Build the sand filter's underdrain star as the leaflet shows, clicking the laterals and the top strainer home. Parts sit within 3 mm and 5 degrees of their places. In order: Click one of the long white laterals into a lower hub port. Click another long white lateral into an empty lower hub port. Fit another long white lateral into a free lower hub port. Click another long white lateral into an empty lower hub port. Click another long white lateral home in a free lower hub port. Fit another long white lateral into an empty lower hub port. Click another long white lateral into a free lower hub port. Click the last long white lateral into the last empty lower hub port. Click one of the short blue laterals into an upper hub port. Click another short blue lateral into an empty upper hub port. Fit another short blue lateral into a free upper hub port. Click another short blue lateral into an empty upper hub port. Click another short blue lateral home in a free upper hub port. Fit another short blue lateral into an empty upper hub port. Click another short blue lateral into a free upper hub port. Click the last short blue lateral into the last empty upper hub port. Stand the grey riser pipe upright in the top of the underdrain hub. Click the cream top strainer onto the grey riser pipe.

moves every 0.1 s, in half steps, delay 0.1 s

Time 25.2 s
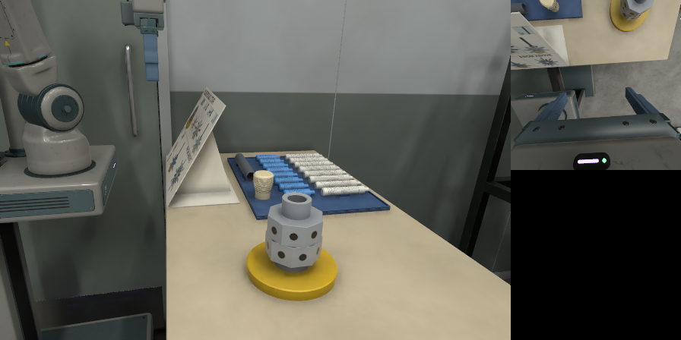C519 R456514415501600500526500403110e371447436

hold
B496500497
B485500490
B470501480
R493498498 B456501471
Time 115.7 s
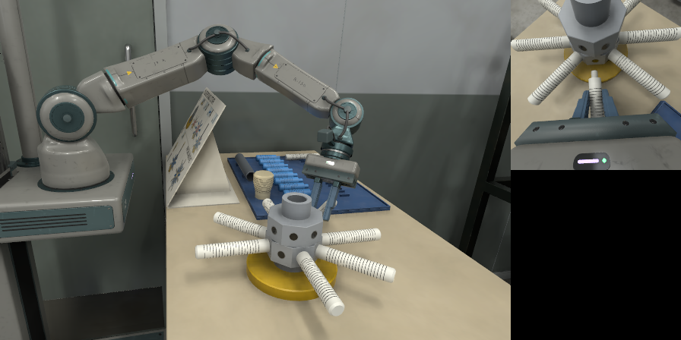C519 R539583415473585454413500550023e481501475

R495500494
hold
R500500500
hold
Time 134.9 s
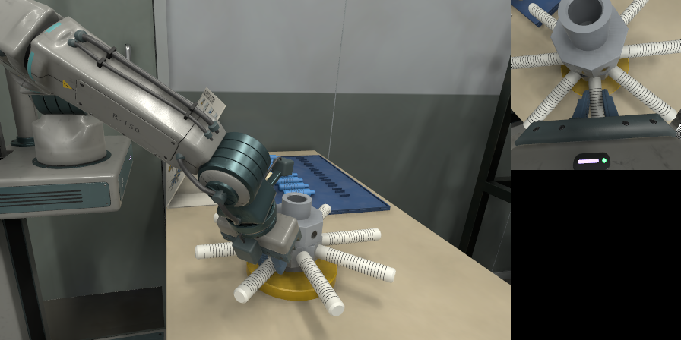C519 R514584372526587543585500447023e421491359

hold
hold
hold
R500500500
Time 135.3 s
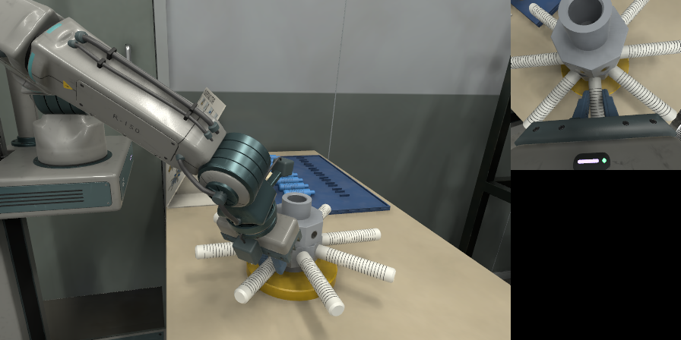C519 R514584372526586543585500448023e421491359

R498500497
R496500495502500499500
hold
hold
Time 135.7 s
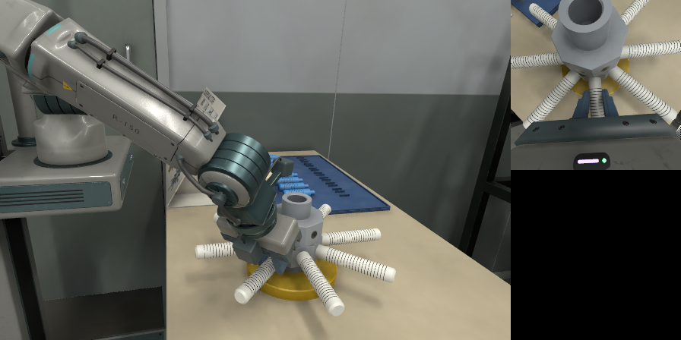C519 R514584372527586543585500448023e421491358

R500500500500500500500 B500500500
hold
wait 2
R499500498500500500515
hold
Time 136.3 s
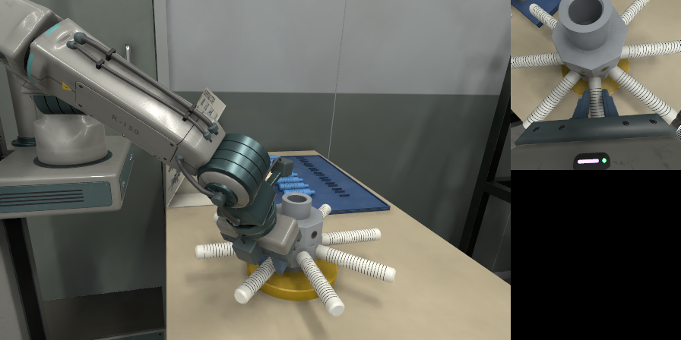C519 R514584372527586543585500448023e421491358

hold
hold
R500490500
R499466498
R497436500500502500500
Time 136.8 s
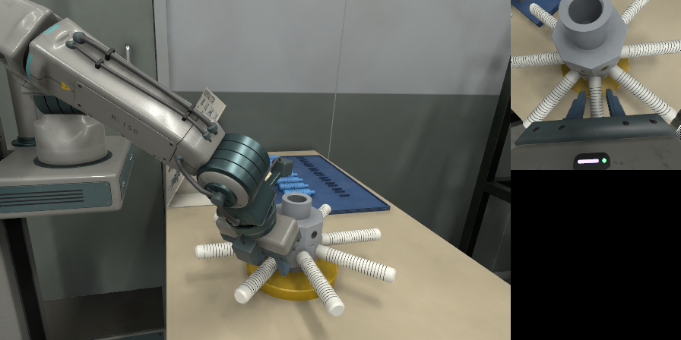C519 R514583372527586543585500448038e421491358

R498408504497510502500
R499396513495516506500
R501404529495516506500
R503424548494516505500
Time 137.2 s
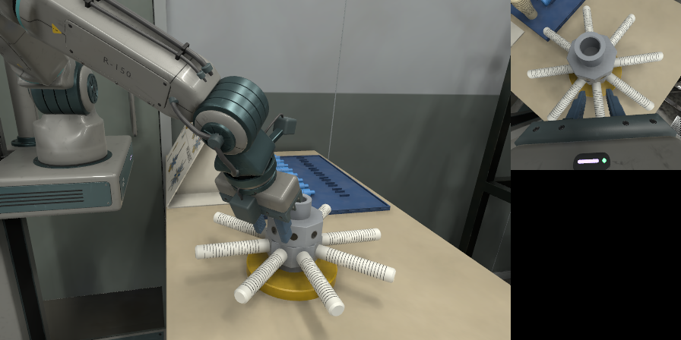C519 R513566373528588540582500442038e418478364

R504448566494516505500
R508466588493518508500
R514482607493520508500e528436566
R518496616493522508500
